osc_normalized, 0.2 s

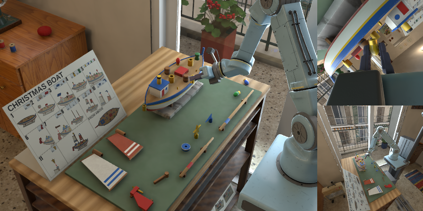R 558 -147 153, 80 34 -49, -1 83 56, 18. Base. Camera -31 942 1054, 44 -62 -65, -82 -57 0

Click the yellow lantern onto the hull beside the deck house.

[0.093, 0.108, 0.074, -0.309, -0.222, 0.098, 0.76, 0.000, 0.000, 0.000]
